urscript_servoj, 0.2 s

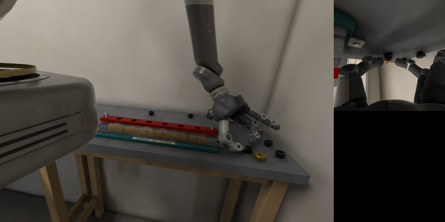R joints 14 49 -3 104 -73 57 53, 503 -316 21, -24 -62 -75, 84 -52 16, 28, tips 0 -27 158, 30 123 158, 0 24 160, -30 125 157. Torso joints 815. Base. Camera 15 -262 268, 85 41 -33, 45 -89 5
servoj([0.2364, 0.8638, -0.0478, 1.8217, -1.2757, 0.9899, 0.9218])
rq_move(208)
set_thumb([0.000, -0.027, 0.158])
set_index([0.030, 0.123, 0.158])
set_middle([0.000, 0.024, 0.160])
set_ring([-0.030, 0.125, 0.157])
set_torso([0.815])
set_base([0.000, 0.000, 0.0000])

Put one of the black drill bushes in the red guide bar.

servoj([0.2363, 0.8662, -0.0481, 1.8224, -1.2771, 0.9852, 0.9263])
rq_move(209)
set_thumb([0.000, -0.028, 0.158])
set_index([0.030, 0.125, 0.157])
set_base([0.000, 0.000, 0.0005])
